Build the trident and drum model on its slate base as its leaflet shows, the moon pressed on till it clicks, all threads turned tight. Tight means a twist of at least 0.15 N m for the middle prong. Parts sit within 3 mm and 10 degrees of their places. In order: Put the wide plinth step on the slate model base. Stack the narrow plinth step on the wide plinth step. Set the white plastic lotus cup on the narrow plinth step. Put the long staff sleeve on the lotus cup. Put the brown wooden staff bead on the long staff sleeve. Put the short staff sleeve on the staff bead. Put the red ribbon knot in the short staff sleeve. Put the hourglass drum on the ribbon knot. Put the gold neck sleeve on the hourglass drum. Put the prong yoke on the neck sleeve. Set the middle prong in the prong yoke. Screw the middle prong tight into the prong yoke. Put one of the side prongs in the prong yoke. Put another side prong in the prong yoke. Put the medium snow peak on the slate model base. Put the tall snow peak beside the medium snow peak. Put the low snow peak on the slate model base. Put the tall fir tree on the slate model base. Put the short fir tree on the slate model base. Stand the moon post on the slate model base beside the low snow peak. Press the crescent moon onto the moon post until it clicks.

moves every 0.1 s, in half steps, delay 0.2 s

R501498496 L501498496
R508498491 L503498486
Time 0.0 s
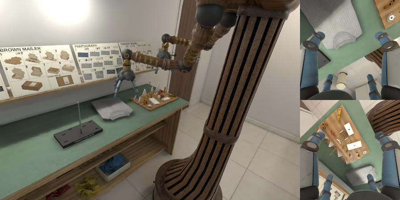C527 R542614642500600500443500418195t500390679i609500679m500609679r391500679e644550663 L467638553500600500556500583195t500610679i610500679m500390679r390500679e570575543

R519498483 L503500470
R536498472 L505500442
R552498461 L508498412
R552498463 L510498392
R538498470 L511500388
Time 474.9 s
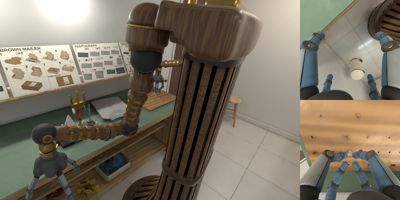C527 R536679666500600500400500499028t500476679i524500679m500524679r476500679e614577604 L407682382500600500558500582195t500610679i610500679m500390679r390500679e482643445

R500534498
R500530498
R501518496
R501508496
hold
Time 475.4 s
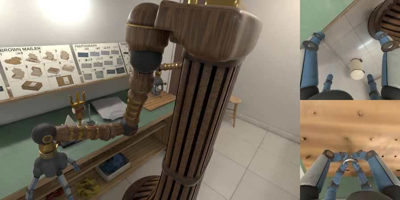C527 R536687665500600498400500499028t500476679i524500679m500524679r476500679e612581603 L407682382500600500558500582195t500610679i610500679m500390679r390500679e482643445

R500498498
hold
R500496498500500502500
hold
R500498498
Rt500503500i497500500m500498500r502500500
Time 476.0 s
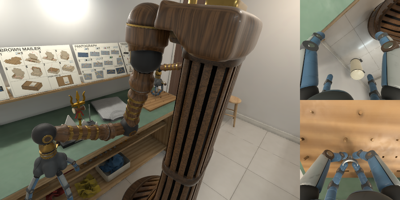C527 R536688665500600498400500499028t500476679i524500679m500524679r476500679e611582603 L407682382500600500558500582195t500610679i610500679m500390679r390500679e482643445

Rt500505500i495500500m500496500r504500500
Rt500505500i495500500m500496500r504500500
Rt500505500i494500500m500495500r505500500
Rt500505500i494500500m500495500r505500500
Rt500505500i494500500m500495500r505500500
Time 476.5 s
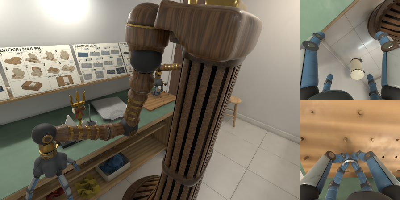C527 R536688665500600498400500499020t500481679i520500679m500520679r480500679e611582603 L407682382500600500558500582195t500610679i610500679m500390679r390500679e482643445

Rt500506500i494500500m500495500r505500500
Rt500503499i496500498m500497499r503500499
Rt500506496i490500494m500491495r509500495
Rt500510493i485501490m500485490r515499490
Rt500511493i484501490m501484490r516499490
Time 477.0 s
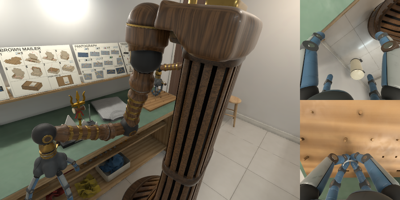C527 R536688665500600498400500499011t500486680i515500680m500517680r483501680e611582603 L407682382500600500558500582195t500610679i610500679m500390679r390500679e482643445

Ri486502491r515498491
Ri487502492m502487492
Ri487503492
Rr514497491
R501496496
R499488496e499490506
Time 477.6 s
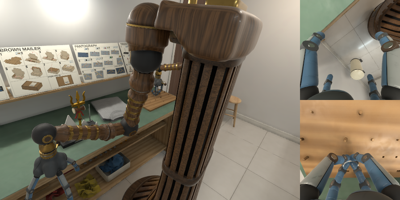C527 R536688665500600498400500499007t500487678i512499678m499514678r485501678e611582603 L407682382500600500558500582195t500610679i610500679m500390679r390500679e482643445

R497478493
R485458483
R471442468i487504492m503486492r514496492
R456438449
R443442435e496478511
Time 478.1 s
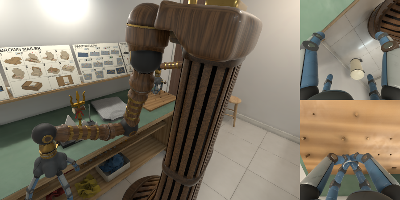C527 R534682663499600498400499499007t500487678i512499678m499514677r485501677e613580603 L407682382500600500558500582195t500610679i610500679m500390679r390500679e482643445

R433450425
R429458422
R425464419
R425464419500500500500r514495492e464496518
R425466419e458496521
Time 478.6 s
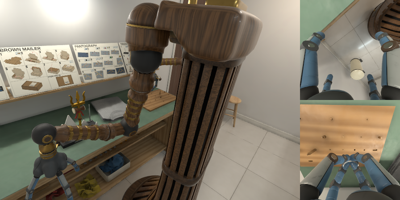C527 R517668645500600499400500499007t500487678i512499678m499514677r485501677e612575605 L407682382500600500558500582195t500610679i610500679m500390679r390500679e482643445

R427468419e452500520
R426470417
R426470417t499509494i487505493m504487492r514494492
R428472418
R427472419e430504518
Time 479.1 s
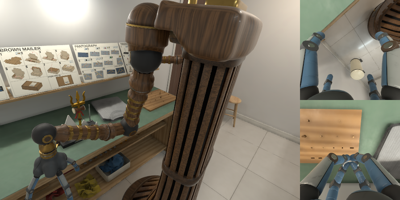C527 R497660623500600500400500499007t500487678i512499678m499514677r485501678e601575610 L407682382500600500558500582195t500610679i610500679m500390679r390500679e482643445

R425472419e424504516
R426472417e416502515
R426474417
R426474417
R426474417500500500500
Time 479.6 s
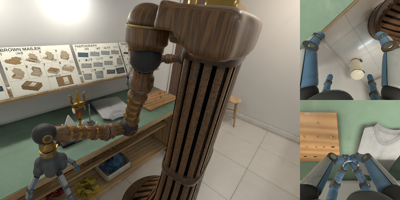C527 R477653601500600499400500499008t500487678i512499678m499514677r485501677e583577614 L407682382500600500558500582195t500610679i610500679m500390679r390500679e483643446

R426472417e402502500
R426474417e401496498
R426474417t499510495i487506493m505487493r514494492e400498492
R428474418e399498485
R428476418e400496481
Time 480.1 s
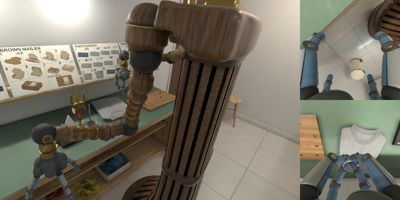C527 R456646579500600500400500499008t500487678i512499678m499514677r485501677e557578614 L407682382500600500558500582195t500610679i610500679m500390679r390500679e483643446

R425476419e397496475
R425476419e398496469
R428478418t499510494i487506492m506486492r514493492e399492465
R428478418e402490459
R426480417t499510494e403490454
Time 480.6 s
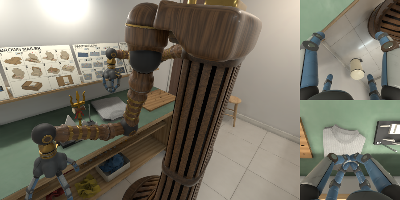C527 R436640557501600500400501499008t500487678i512500678m499515678r485501678e529576608 L407682381500600500558500582195t500610679i610500679m500390679r390500679e483643446

R425482419t499510494e406486450
R429488420t499510494
R431492422t499510494
R439502432t499510494
R449510444t499510494e444496451
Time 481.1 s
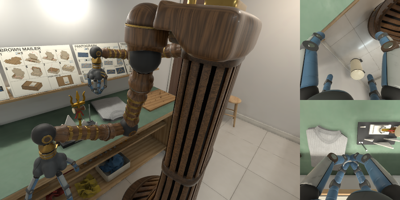C527 R415635534501600500400501499008t500487678i512500678m499515678r485501678e503573595 L407682381500600500558500582195t500610679i610500679m500390679r390500679e483643446

R465516461t499510494
R480516476t498510494
R492512488t498510494
R498506498t498510494i487507492r514492492
Rt498510494
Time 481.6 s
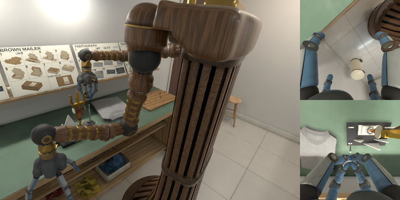C527 R404639522501600500400501499008t500487678i512500678m499515678r485501678e489573583 L407683381500600500558500582195t500610679i610500679m500390679r390500679e483643446

Rt498510494m507486491
Rt498510494
Rt498510494
Rt498510494m507486492
Rt498510494
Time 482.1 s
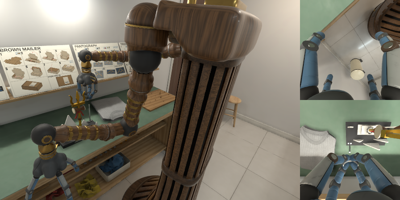C527 R404640522500600500400500499008t500487678i512500678m499514677r485500678e489573582 L407683381500600500558500582195t500610679i610500679m500390679r390500679e483643446

R506498501t498510494
R506500501t498510494
R506500503t498510494
Rt498510494
Rt498510494
Rt498510494
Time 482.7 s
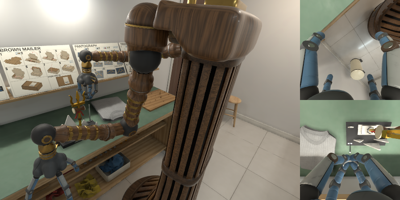C527 R404640522500600500400500499008t500487678i512500678m499515678r485500678e490573583 L407683381500600500558500582195t500610679i610500679m500390679r390500679e483643446

Rt498510494
Rt498510494
Rt498510494
Rt498510494
Rt498510494
R502500500t498510494
R504508499t498510494
R506518499498500502500t498510494
R506530501497498504500t498510494m508486491
R506534501495498503500t498510494
R506530501t498510494i487508492m508486492
R504524501t498510494r514491492e502508498
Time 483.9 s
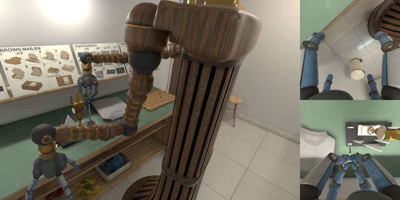C527 R405644522499600498400499498008t500487678i512500678m499515678r485500678e491576583 L407683381500600500558500582195t500610679i610500679m500390679r390500679e483643446

R502514500t498510494
R502506500t498510494
Rt498510494
Rt498510494
Rt497510494
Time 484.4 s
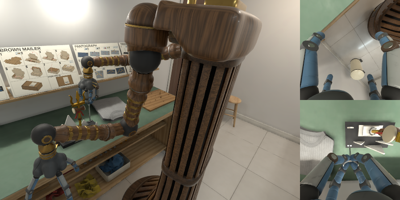C527 R405650522499600497400499498008t500487678i513500678m499515678r485500678e492579583 L407683381500600500558500582195t500610679i610500679m500390679r390500679e483643446

Rt497510494
Rt497510494
Rt497510494
Rt497512493i484508490m508483490r517491490
R504500501t497512493m508482489r518491489
R504504501t497512492i483508489
R504510501t497512492
R502512500t497512493
R502514500t497512493
R504516501t497512493m508482489
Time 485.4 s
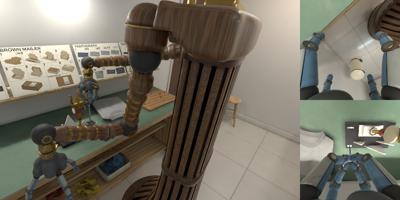C527 R405651522499600497400499498008t500487678i512500678m499514678r485500678e493580583 L407682381500600500558500582195t500610679i610500679m500390679r390500679e483643446

R504518501t497512493i484508490
R504520501t497512493
Ri482500488m501482489r518499489
hold
hold
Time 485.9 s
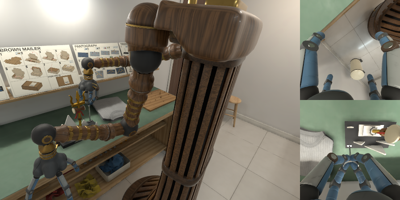C527 R405652522498600497400498498007t500487677i512500677m499514677r486501677e493580582 L407682381500600500558500582195t500610679i610500679m500390679r390500679e483643446

hold
R504512499
R504506499
R504498499
R504490501
R504486501
R504486499
